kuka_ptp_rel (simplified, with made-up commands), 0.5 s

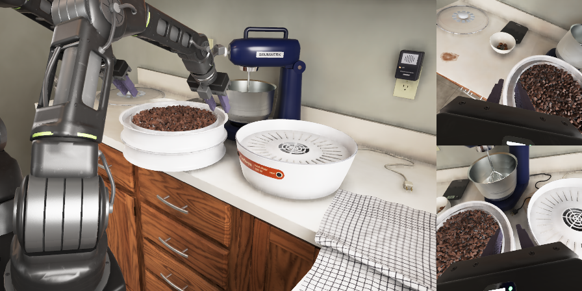R joints -60 48 -50 82 21 30 -5, 688 51 193, 63 17 -76, 26 -97 0, 37. L joints -57 14 -77 109 -4 21 -3, 597 390 194, 63 17 -76, 26 -97 0, 31. Torso joints 595. Camera -118 -630 508, 70 59 -39, 65 -76 3

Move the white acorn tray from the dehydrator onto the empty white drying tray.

R: PTP_REL {A1 -9.18, A2 -7.11, A3 -6.05, A4 6.82, A5 -3.83, A6 2.36, A7 2.24}
R: GRIP(60.0)
L: PTP_REL {A1 -37.99, A2 3.02, A3 -37.71, A4 4.84, A5 4.82, A6 4.90, A7 -4.32}
L: GRIP(59.9)
